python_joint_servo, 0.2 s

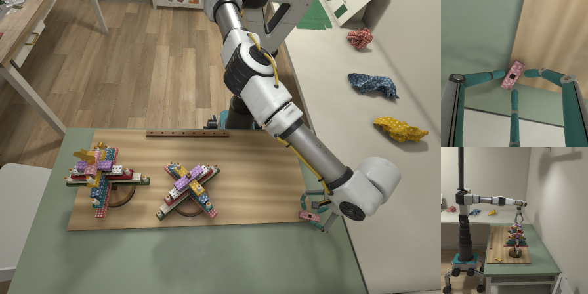R joints 91 -4 -108 38 -77 78 56, 664 106 44, 0 0 -100, -96 28 0, 42, tips 0 -27 200, 24 14 199, -23 14 199. Torso joints 334. Base. Camera 823 -270 740, -51 11 -85, 6 99 9
arm.servo_j([1.594, -0.066, -1.879, 0.657, -1.344, 1.365, 0.983])
arm.gripper.move(0.042)
arm.move_thumb(0.000, -0.027, 0.200)
arm.move_index(0.024, 0.014, 0.199)
arm.move_middle(-0.023, 0.014, 0.199)
torso.move(0.334)
base.move(0.000, 0.000, 0.000)

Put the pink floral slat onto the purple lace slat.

arm.servo_j([1.570, -0.071, -1.886, 0.648, -1.353, 1.343, 0.980])
arm.move_thumb(0.000, -0.028, 0.200)
